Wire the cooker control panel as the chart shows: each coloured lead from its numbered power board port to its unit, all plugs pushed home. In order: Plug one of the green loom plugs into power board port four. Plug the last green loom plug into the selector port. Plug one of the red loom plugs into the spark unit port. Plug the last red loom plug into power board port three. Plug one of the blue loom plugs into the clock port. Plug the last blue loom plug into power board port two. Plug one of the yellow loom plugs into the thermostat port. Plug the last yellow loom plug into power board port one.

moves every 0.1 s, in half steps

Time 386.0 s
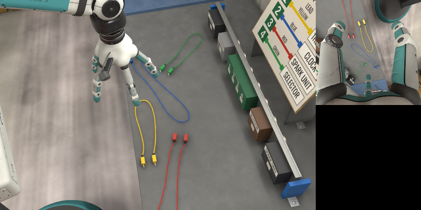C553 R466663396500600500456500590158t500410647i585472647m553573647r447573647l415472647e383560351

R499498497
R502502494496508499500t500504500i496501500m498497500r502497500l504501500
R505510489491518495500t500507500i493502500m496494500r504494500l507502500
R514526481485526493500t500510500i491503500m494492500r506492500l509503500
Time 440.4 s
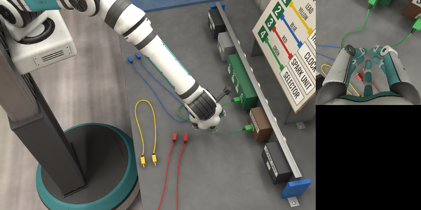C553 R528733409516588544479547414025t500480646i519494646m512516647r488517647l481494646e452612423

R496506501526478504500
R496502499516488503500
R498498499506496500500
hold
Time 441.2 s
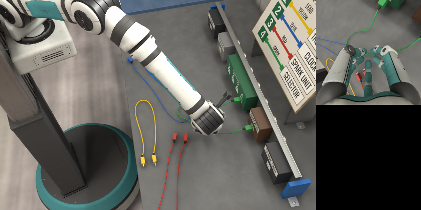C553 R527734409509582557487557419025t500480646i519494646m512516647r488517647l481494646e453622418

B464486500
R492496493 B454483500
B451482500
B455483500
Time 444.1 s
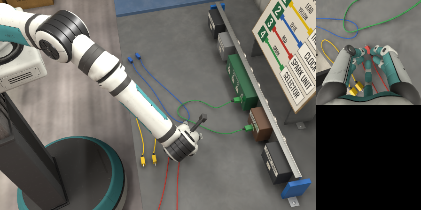C553 R508743395509582556487557419025t500480646i519494646m512516647r488517647l481494646e435625399

R499526516
R500520508
R498514506
R497508503t500501500i499500500m499499500r501498500l501500500
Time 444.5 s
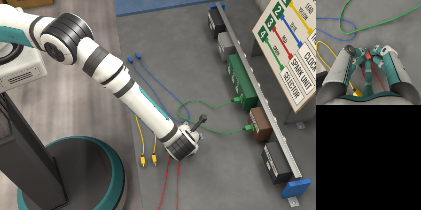C553 R508748397509582556487557419025t500480646i519494646m512516647r488517647l481494646e436628400

R498506501t500505500i495501500m497496500r503496500l504501500
R498508501
Rt500505500i495501500m497497500r503497500l504502500
Rt500500499i495502500m500502500r500502500l505502500
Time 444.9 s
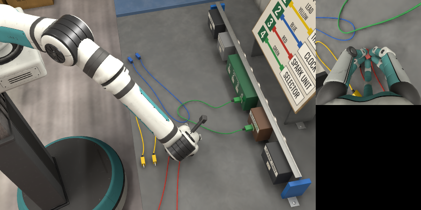C553 R508749397510582556487557419017t500483647i515495647m510512647r489512647l485495647e437629400

Rt500500499i495502500
Ri495502500l505501500
Rt500503499i497501498m498499499r503499499l503501498
Rt500506497i493502495m495495497r505495497l507502495
Rt500508496i490503493m493492495r507492495l510503493
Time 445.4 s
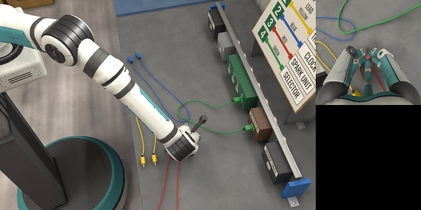C553 R509749397510582556487557419016t500483646i513496647m510512646r490512646l487496647e437629400

R496500501t500506497i493502495m495495497r505495497l507502495
R496494501i493502496m495495497r505495497l507502496
R498484501t500507497i492502495m495494496r506494496l508502495
R498472501i490503494m494493495l510503494
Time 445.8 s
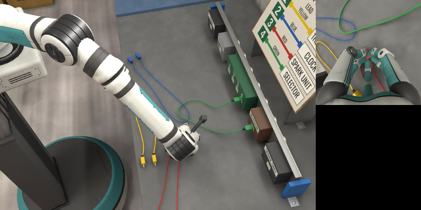C553 R508748397509582556487557419014t500485645i512496646m510511645r490511645l487496646e436628400

R498462501t500507497i489503494m493492495r507492495l511503494
R498462501i488504493r508492494l511503493
R498468501
R496478501
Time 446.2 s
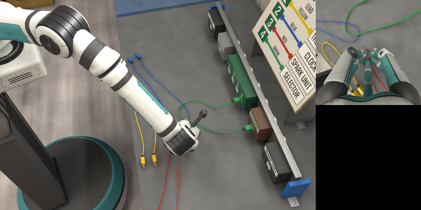C553 R508741397509582556487557419012t500487645i512496646m510511646r490511645l488496646e435623401

R498486501
R498492501
hold
hold
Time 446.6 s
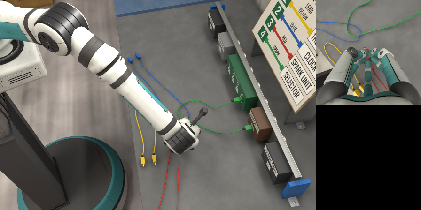C553 R508739398509582556487557419012t500487645i512496646m510511646r490511645l488496646e435621401

hold
R500484500490508497500
R503468497479516494500
R508460494472518489500
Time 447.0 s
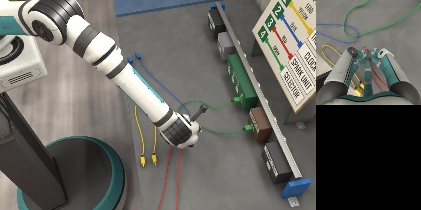C553 R509735397516587547482549415012t500487645i512496646m510511645r490511645l488496646e433614403

R513464491470518487500
R520470487471518485500
R524472482471518485500
R529476479472518483500
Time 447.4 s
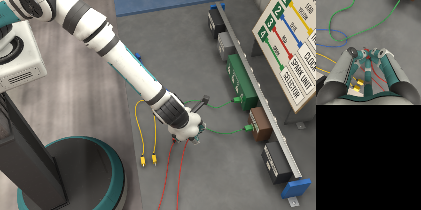C553 R515729392531592524475532409012t500487645i512496646m510511645r490511645l488496646e430602409

R534478477472518481500
R537482474472516481500
R540484472472516481500
R542490473473518479500
